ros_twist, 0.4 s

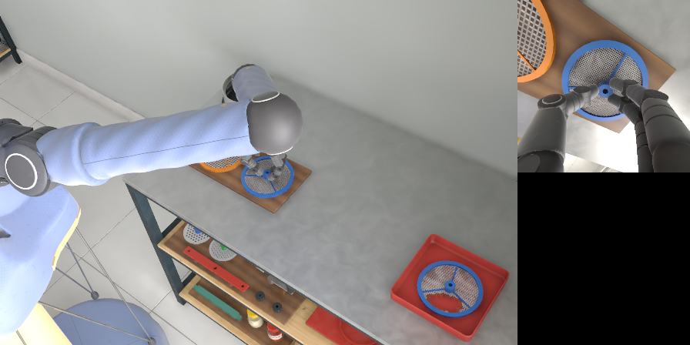R 505 -577 39, 1 0 -100, 14 -99 0, 16, tips 0 -20 177, 15 19 178, -15 18 178. Base. Camera -594 -1149 1458, 58 31 -75, 35 -93 -12

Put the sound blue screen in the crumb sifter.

twist: {linear: {x: 0.002, y: 0.001, z: 0.025}, angular: {x: 0.00, y: 0.00, z: 0.00}}
gripper: {position: 0.000}
thumb: {thumb_x: 0.000, thumb_y: 0.032, thumb_z: -0.014}
index: {index_x: 0.000, index_y: -0.022, index_z: -0.009}
middle: {middle_x: 0.000, middle_y: -0.027, middle_z: -0.010}
cmd_vel: {linear: {x: 0.000, y: 0.000}, angular: {z: 0.000}}
